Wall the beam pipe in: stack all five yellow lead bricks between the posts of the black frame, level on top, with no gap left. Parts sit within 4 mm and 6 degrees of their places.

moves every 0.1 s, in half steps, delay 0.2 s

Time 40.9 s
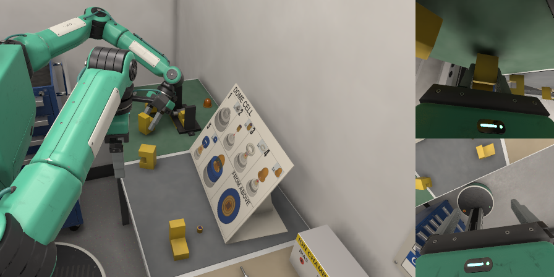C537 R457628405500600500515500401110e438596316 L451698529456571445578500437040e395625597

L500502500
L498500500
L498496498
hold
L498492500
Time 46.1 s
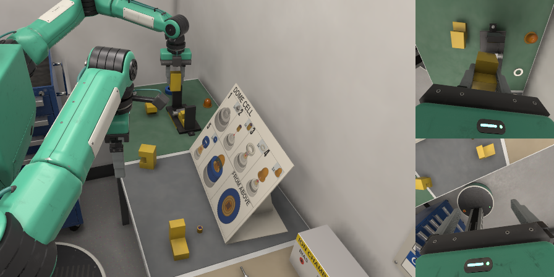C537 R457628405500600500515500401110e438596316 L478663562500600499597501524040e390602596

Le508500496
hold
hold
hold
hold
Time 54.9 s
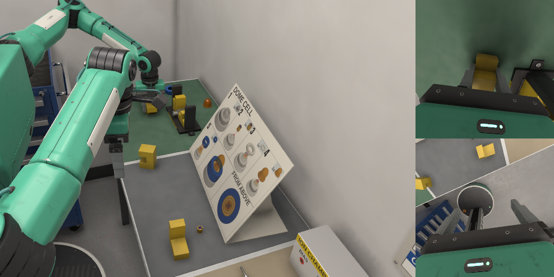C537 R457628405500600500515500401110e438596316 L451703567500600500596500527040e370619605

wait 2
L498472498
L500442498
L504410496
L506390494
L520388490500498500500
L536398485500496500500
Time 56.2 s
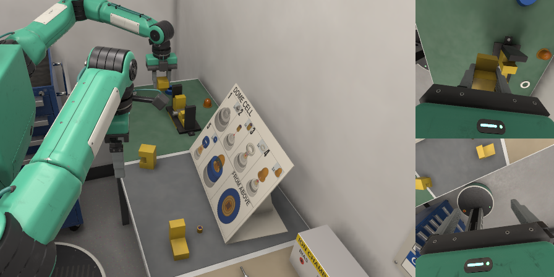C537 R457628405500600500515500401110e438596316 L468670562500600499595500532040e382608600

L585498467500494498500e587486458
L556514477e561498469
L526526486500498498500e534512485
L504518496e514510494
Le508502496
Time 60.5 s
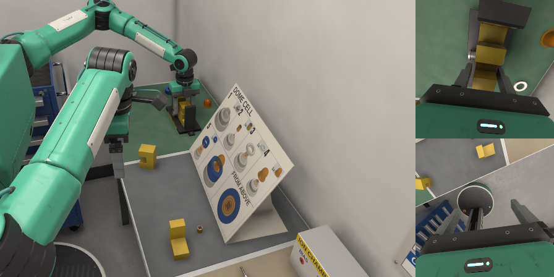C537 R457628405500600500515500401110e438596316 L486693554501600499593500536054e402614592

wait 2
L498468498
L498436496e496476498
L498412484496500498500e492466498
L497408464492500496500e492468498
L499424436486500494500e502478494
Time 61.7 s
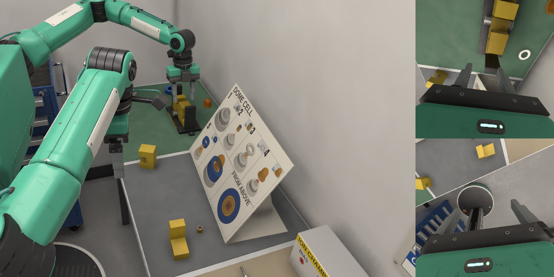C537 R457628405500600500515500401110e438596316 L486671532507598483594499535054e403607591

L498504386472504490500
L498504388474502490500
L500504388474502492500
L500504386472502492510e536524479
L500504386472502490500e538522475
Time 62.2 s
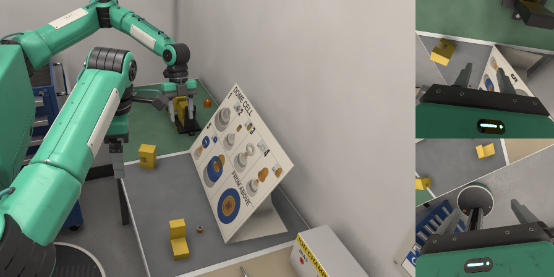C537 R457628405500600500515500401110e438596316 L486672502515590460595499532054e410612587

L498504388472502490500e538524473
L498504388472502492500e543526467
L498502388472502492500
L500502388472502490500
L500502388472502490500
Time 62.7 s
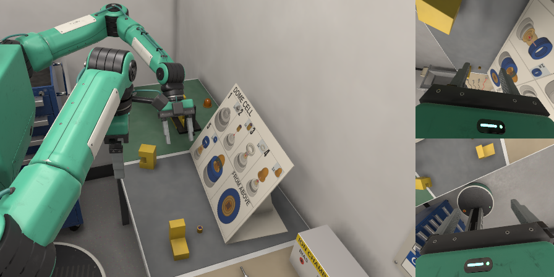C537 R457628404500600500515500401110e438596316 L486674472520576438595500531064e421617579

L498502390472502492500e547534451
L498502390472502492500e545534449
L500502390472502492500e547536443
L500502390472502492500e545540437
L498502392472502490500e543536433
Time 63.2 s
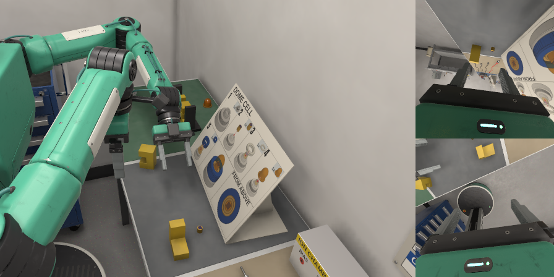C537 R457628404500600500515500401110e438596316 L486675442523557421596500528064e433626566

L498512400474502492500e539544431
L497526430482502494500e527544446
L497540464490500496500e513544470
L498528488e504532486
Le500518496
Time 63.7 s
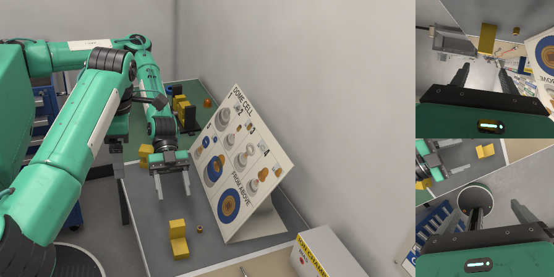C537 R457628404500600501515500401110e438596316 L486678418524539411597500526064e441633552

hold
hold
hold
hold
L494498502
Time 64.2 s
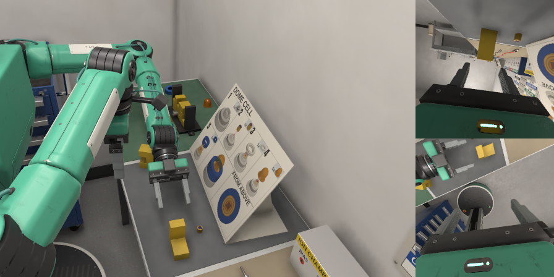C537 R457628404500600500515500401110e438596316 L487681417525537411596500526064e441636551

hold
hold
L494498500
hold
hold
L498510486
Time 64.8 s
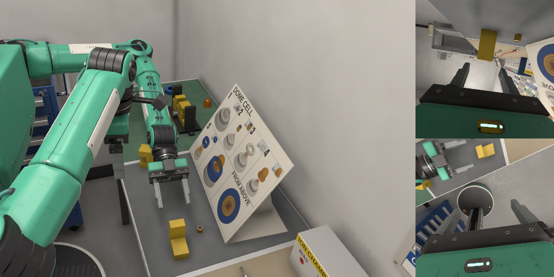C537 R457628404500600500515500401110e438596316 L486681417525538411596500526064e441636551

L502524472e508538472
L505538464e505568468
L507544466e497588470
L505548468e488596472
L504546472e487590468
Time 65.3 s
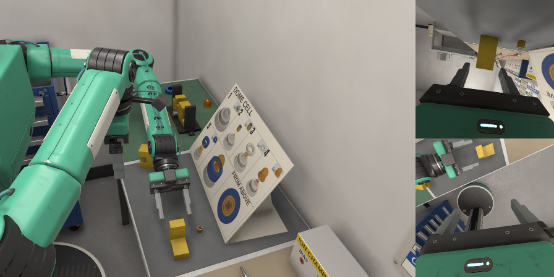C537 R457628404500600500515500401110e438596316 L488688411524538411597500526064e442643547

L504536476e486570472
L502524484e490546478
L498510492e496522488
L498502500e498508496
hold
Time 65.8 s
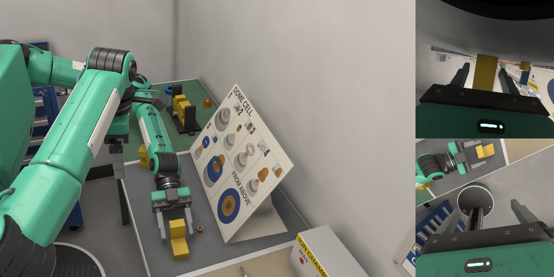C537 R457628404500600500515500401110e438596316 L489698404524538411596500526064e439663539

L496496502500500500460
L496498502500500500460
L496498500500500498460
L496498500500500498460
hold
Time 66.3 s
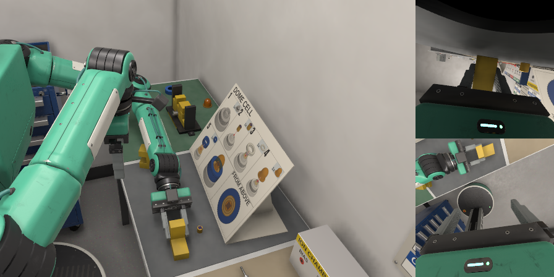C537 R457628404500600500515500401110e438596316 L489698404525538411596500527040e439663539

hold
L496474516504508500500
L493454532510520502500
L491442558518536500500
L485440582522550498500
L484446596524556498500
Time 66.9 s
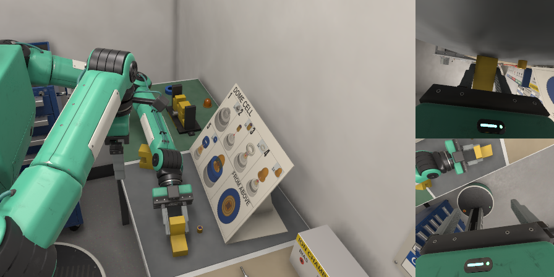C537 R458628404500600501515501401110e438596316 L489694409515545412599500517040e439659543

L488450596522556496500
L490454594522556492500
L490454596524556490500
L492452598522556488500
L494454600522556484500e512440500
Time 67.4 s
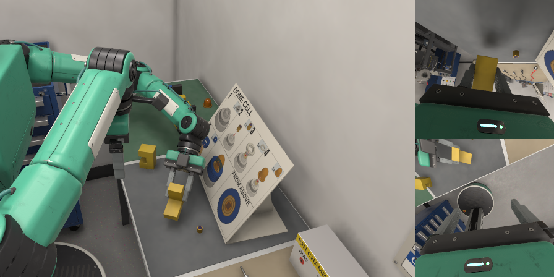C537 R457628404500600500515500401110e438596316 L486685434474566429594500465040e441649546

L494454602520556482500e510440502
L496454602518558480500e506440506
L498454600516558478500e500446512
L498454600514558476500e496446518
L500454598512556476500e490448526
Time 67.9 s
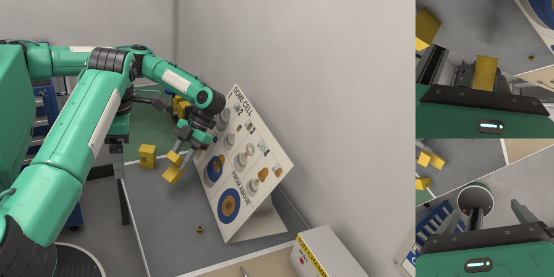C537 R457628404500600500515500401110e438596316 L485677461458584465564500423040e442634549

L502454600510556474500
L502454598508558472500
L502452596504558472500e467444551
L504452594502558472500e459442557
L504450594500556472500e455460559
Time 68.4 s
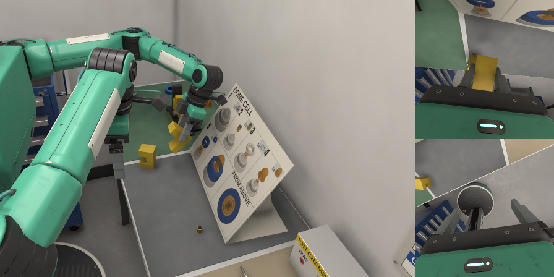C537 R457628404500600500515500401110e438596316 L486669487470595495516500401040e436622560

L502454590496556472500e447480565
L504452588492556472500e441486567
L504454588490556472500e437498567
L502454586488556474500e433502565
L501454584484556476500e431508561
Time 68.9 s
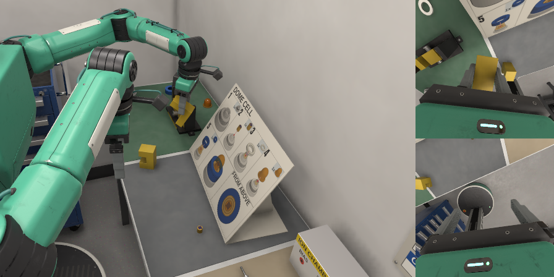C537 R457628405500600500515500401110e438596316 L488659511496600501464499407040e421616578

L501454582482556476500e431514555
L501454582480556478500e435518547
L501458580480556480500e441526539
L499480576478554484500e449532531
L497508568478550486500e460530523
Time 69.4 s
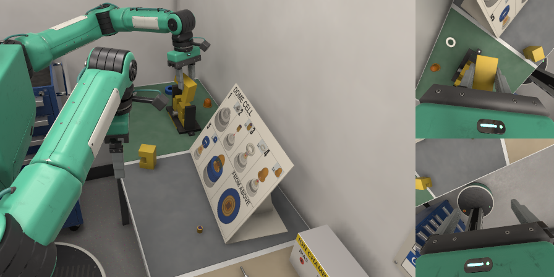C537 R457628405500600500515500401110e438596316 L489651532513598484425499434040e405619591

L495534544486532492500e472526516
L496542516494514496500e488522506
L496526498e498514500
Le504504498
hold
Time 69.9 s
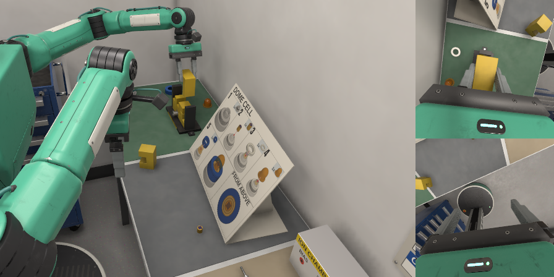C537 R457628405500600500515500401110e438596316 L489657547513593465407500464040e395627597

hold
hold
hold
L498488498
L498486496
hold
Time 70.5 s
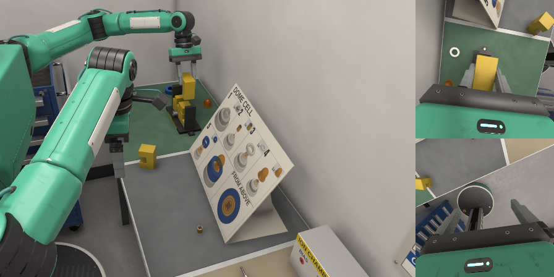C537 R457628405500600500515500401110e438596316 L489658547513593465407500464040e395628597

hold
hold
L496514494498500498500
L496536490
L496544490
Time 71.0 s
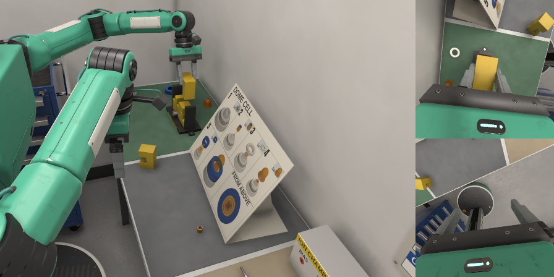C537 R457628405500600500515500401110e438596316 L489660546514593465407500464040e395628597

L498532492
L496514494
hold
hold
hold
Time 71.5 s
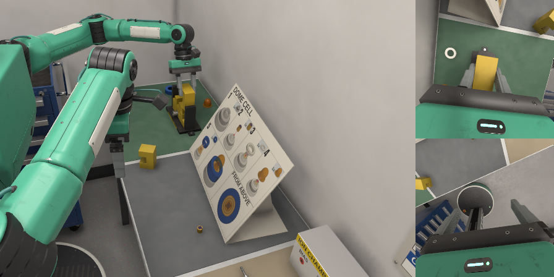C537 R457628405500600500515500401110e438596316 L489669545514593465407500464040e394632597

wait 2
L498490496
L500490496496498498500
L500494498
L498498496
L498500496
L498500496
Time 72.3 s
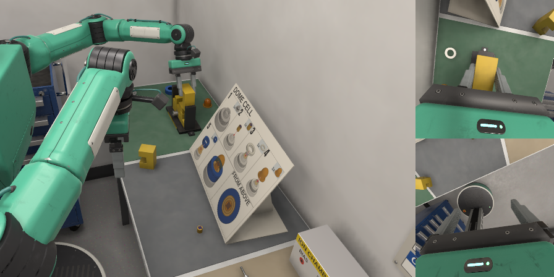C537 R457628405500600500515500401110e438596316 L489669545514592464407500463040e394632597

L498500496
L496500496
L496500496
L496500496
L498500496
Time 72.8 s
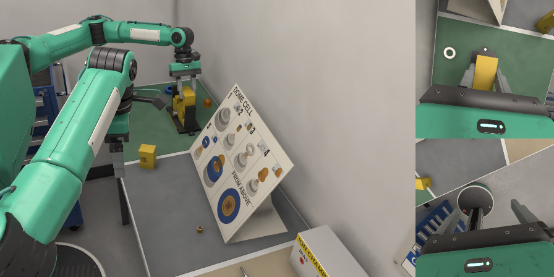C537 R457628405500600500515500401110e438596316 L489673545514592464407500463040e394633597

L498500496
L498500496
L496500496
L496500496
L496500496e504500498
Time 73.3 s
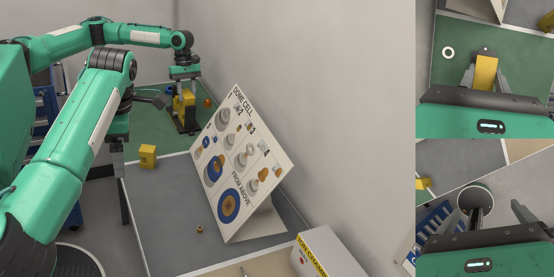C537 R457628405500600500515500401110e438596316 L489675545514592464407500463040e394634597

L498500496e504500498
L498500496e504502498
L498500496e504504498
L498498496e504502498
L498498496e504502498
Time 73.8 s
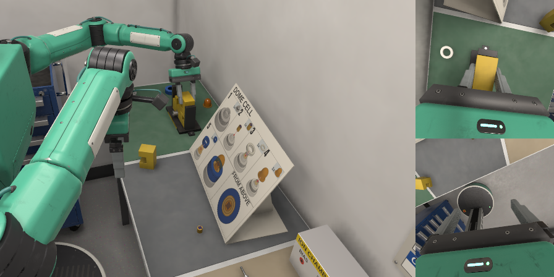C537 R457628405500600500515500401110e438596316 L489678545514592464407500463040e393635598

L496500496e504504498
L496500496e504504498
L496500496e504502498
L498500496
L498500496
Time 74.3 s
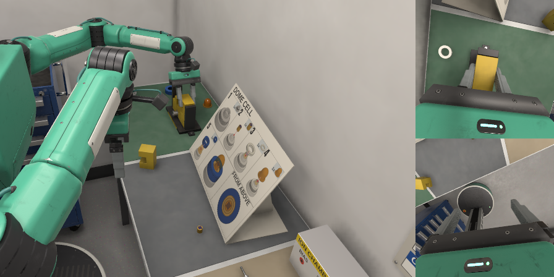C537 R457628405500600500515500401110e438596316 L489681545514592464407500463040e393636598

L498498496
L496498496498500500500
hold
hold
L496500494500500500514
L496496496
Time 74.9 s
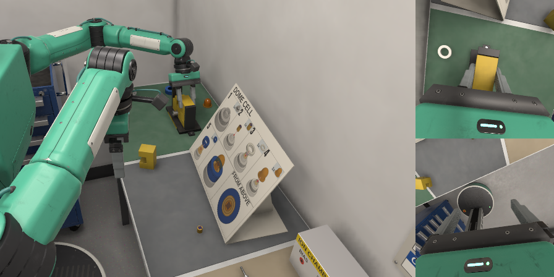C537 R457628405500600500515500401110e438596316 L489682545515592464407501463040e393636598

L496496496498500502500
hold
hold
hold
hold
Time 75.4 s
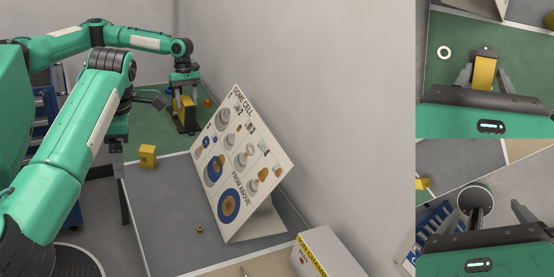C537 R457628405500600500515500401110e438596316 L489682544514592464407500463054e393636597

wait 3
L498500500
hold
L498498500
hold
hold
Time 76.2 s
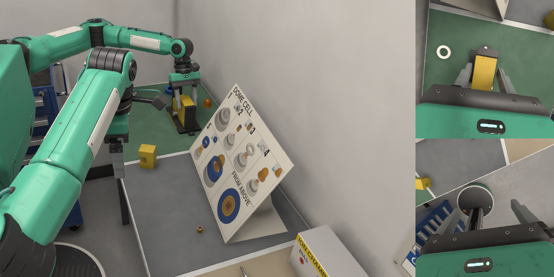C537 R457628405500600500515500401110e438596316 L489682545514592464407500463054e393636597

L498466498
L496436492504496500500
L489428468514484506500
L481440442524470512500
L475470424530460517500e559462471
L470500413532456521500
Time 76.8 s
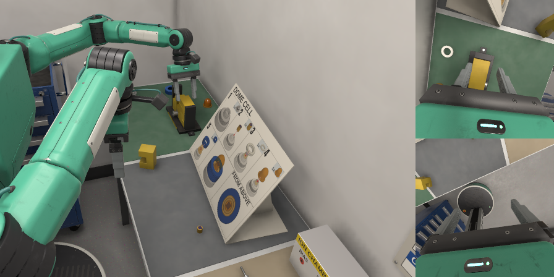C537 R457628405500600500515500401110e438596316 L487669538513596474412500453054e397631596

L468514409532454527500
L466516409529452529510
L464514407527452530500
L462514405525452534500e589486418
L462512403521454536500e582466413
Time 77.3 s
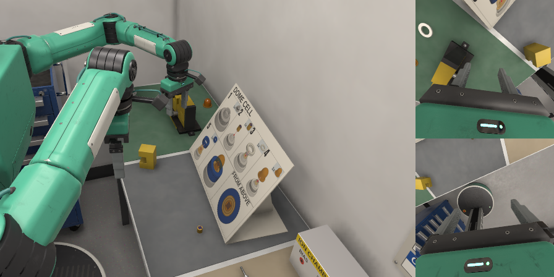C537 R457628405500600500515500401110e438596316 L479672515494600504440500420064e419625581

L462512401517454536500e572452411
L462514401513452538500e562476415
L464516407511454538500e551508425
L473532434506468528500
L485542466502484514500
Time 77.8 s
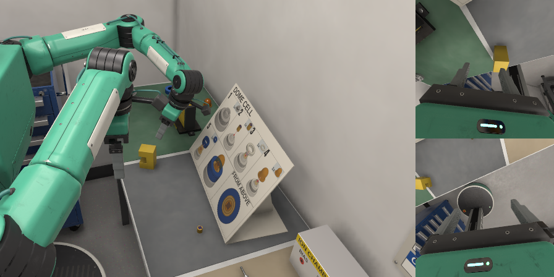C537 R457628404500600500515500401110e438596316 L469676488457590509479500402064e437619559

L490530488500494504500
hold
hold
hold
hold
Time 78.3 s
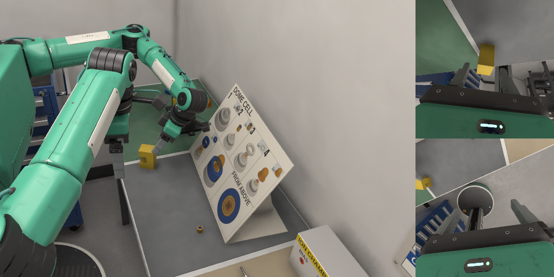C537 R457628404500600500515500401110e438596316 L467682483451587507487500401064e439623555

hold
L500500504
hold
L498498504
hold
hold
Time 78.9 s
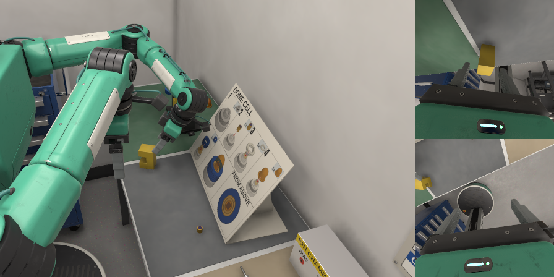C537 R457628404500600500515500401110e438596316 L467682484451587507487500401064e439623555

hold
L490516498
L484534494500498500500
L480548498
L482554502
L482556502e498528502
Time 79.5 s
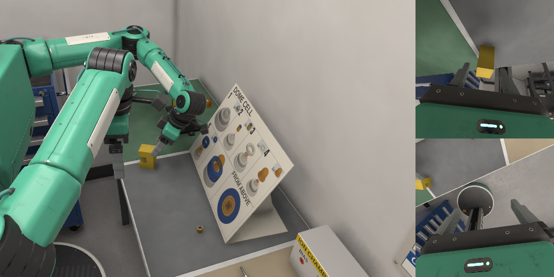C537 R457628404500600500515500401110e438596316 L466686483450587507487500401064e439626556

L484552502e500526498
L486542502e500522498
L488530502e498516502
L492514502e500508500
hold
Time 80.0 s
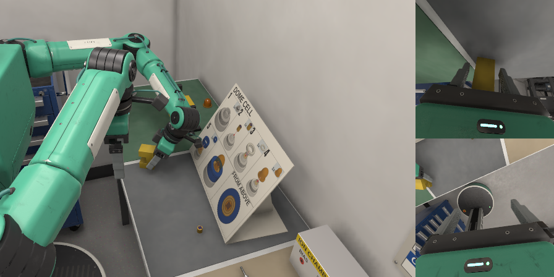C537 R457628404500600500515500401110e438596316 L462700483450587507487500401064e439632556

hold
L498498500498500500460
L498498500498500500460
L498498502500500500460
L498498502500500500460
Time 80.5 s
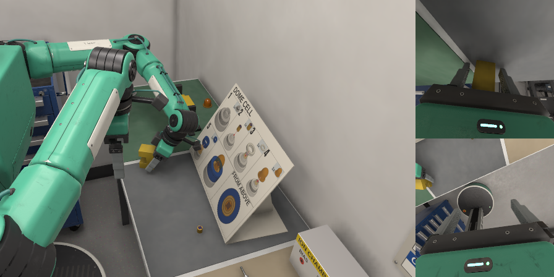C537 R457628404500600500515500401110e438596316 L461702483450587506487500401049e438633557

hold
hold
L498468502
L500438506500502498500
L508410522498508488500
L513398542496516478500e473438542
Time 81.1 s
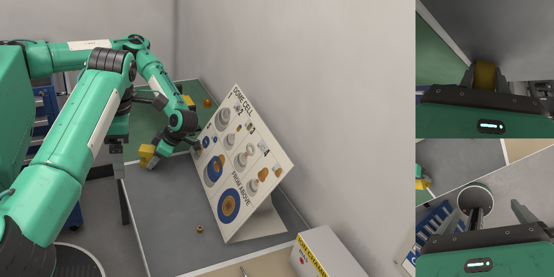C537 R457628404500600500515500401110e438596316 L461701484450587506487500401040e438633557

L519412564493524468500e457440559
L523436580489530460500e439458577
L526452588485532456500e424476585
L528454589483534456500e412490588
L526454586481534458500e402502586
